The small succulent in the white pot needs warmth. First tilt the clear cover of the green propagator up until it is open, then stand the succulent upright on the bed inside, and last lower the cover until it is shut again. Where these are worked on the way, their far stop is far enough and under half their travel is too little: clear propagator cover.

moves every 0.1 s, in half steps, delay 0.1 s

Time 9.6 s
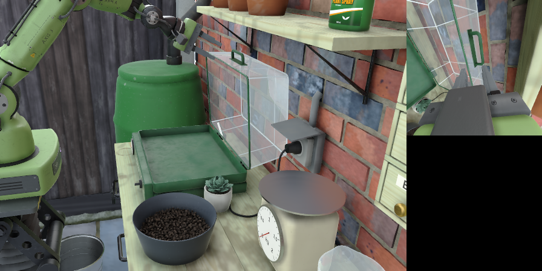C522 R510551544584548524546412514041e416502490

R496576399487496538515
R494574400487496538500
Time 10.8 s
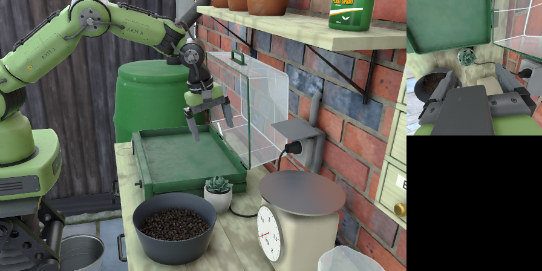C522 R508597489525596508590473533094e436518470

R515594481490498526500
R512568492494498519500
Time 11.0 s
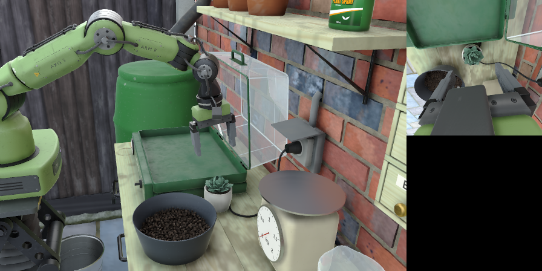C522 R510610484510599504593489535094e443530473

R507542497495498511500
R502516500
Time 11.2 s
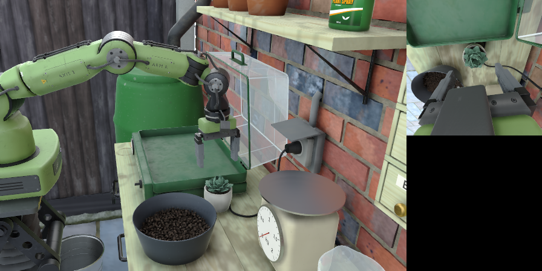C522 R511618483502600501593498536094e448541476

R498504500
hold
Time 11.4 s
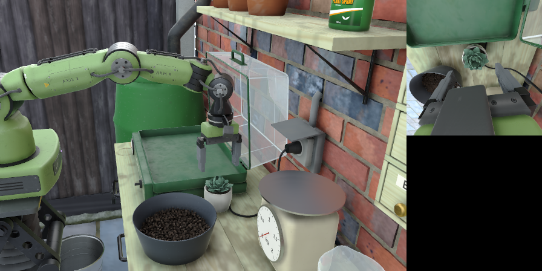C522 R512621483500600500593500537094e449546478

hold
hold
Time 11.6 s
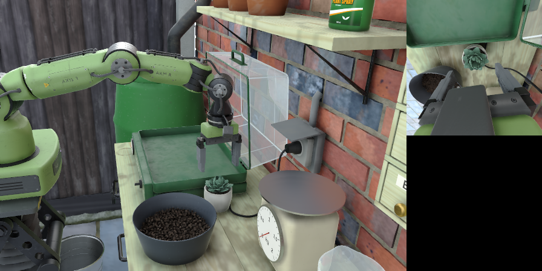C522 R512621483500600500593500537094e449546478

hold
R498498500
R498498500
hold
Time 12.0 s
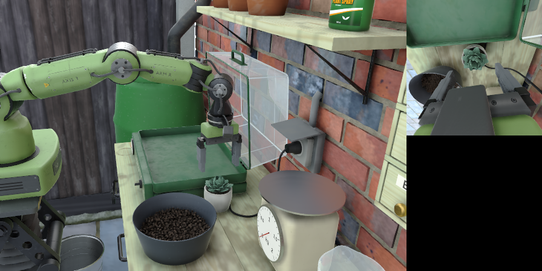C522 R512621483500600500593500537094e449546478

R498498500
hold
hold
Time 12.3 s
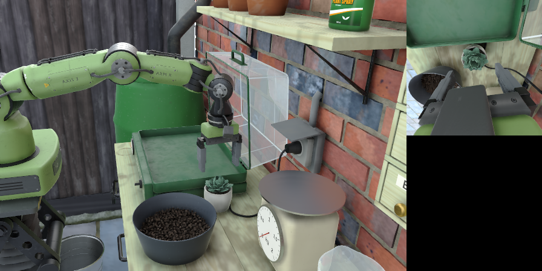C522 R512621483500600500593500537094e449546478

R498510500
R498524500
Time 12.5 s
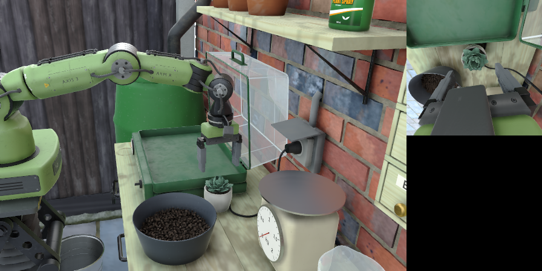C522 R512621483500600500593500537094e449546478

R498546500
R498558500502502500500
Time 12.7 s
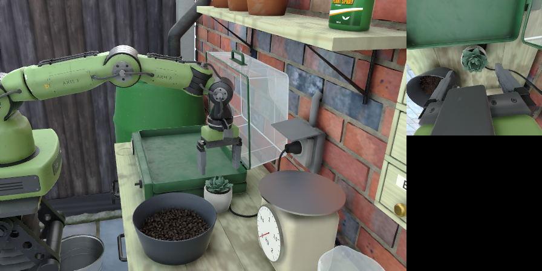C522 R512623483500600500593500537094e449548478

R496568499
R496568499500500500500
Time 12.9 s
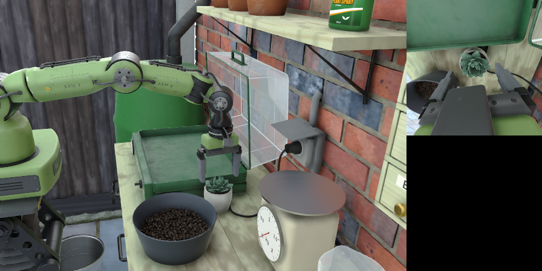C522 R512629484500600500593500536094e450551478

R498564500
R498556500500500500496
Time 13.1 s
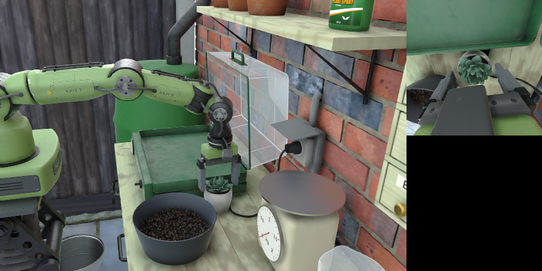C522 R512638484500600500593500536094e451556478

R498542500
R496528499
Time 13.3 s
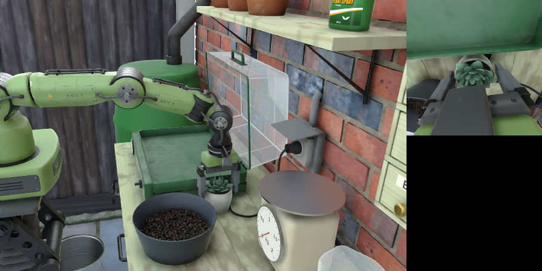C522 R512644484499600500593501536093e451562478

R496514499500500498496
hold
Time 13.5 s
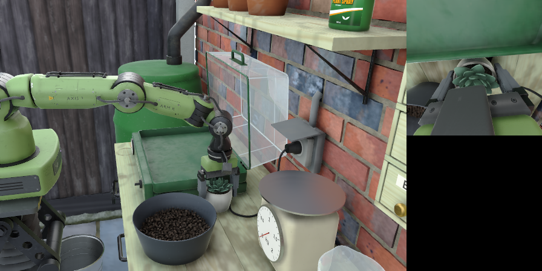C522 R512647484500600500593500536086e452564478

R498496498500500500496
hold
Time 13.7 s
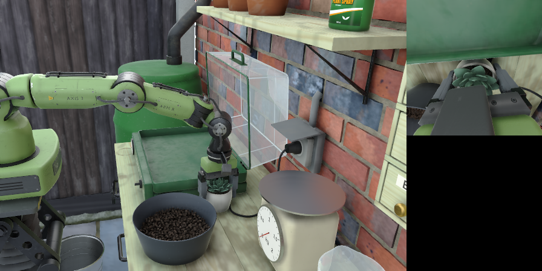C522 R512647484500600500593500536083e452564478

R498496500500500500496
hold
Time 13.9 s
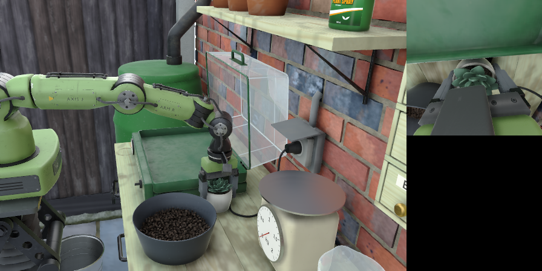C522 R512647484500600500593500536083e452565478

R496496499
hold
hold
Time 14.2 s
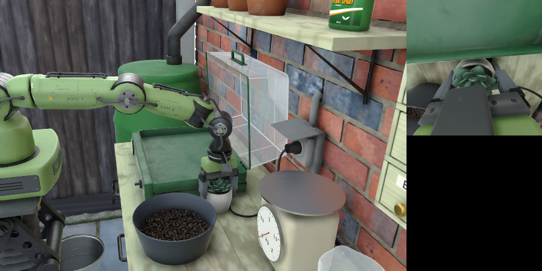C522 R512647484500600500593500536083e452565478

hold
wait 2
R494494499
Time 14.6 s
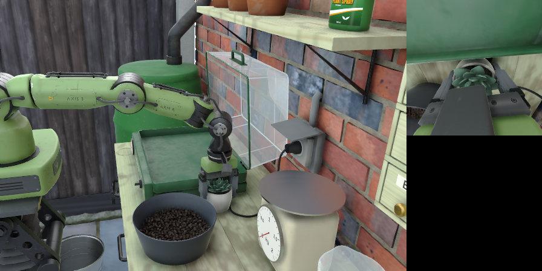C522 R512647484500600500593500536083e452565478

hold
hold
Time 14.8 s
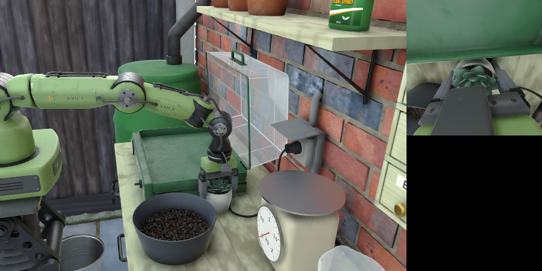C522 R512647484500600500593500536083e452564478

hold
R498482500
R498466500
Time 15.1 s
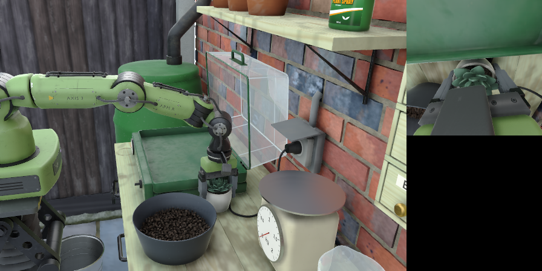C522 R512647484500600500593500536083e452564478

R496438499
R497416497
